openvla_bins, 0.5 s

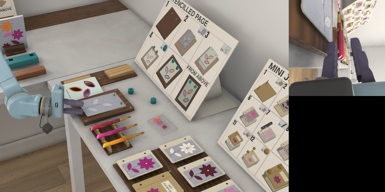R -211 46 1488, 99 11 2, 11 -84 -54, 20. Camera 935, 2 -81 -58

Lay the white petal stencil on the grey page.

98 99 137 138 152 156 71
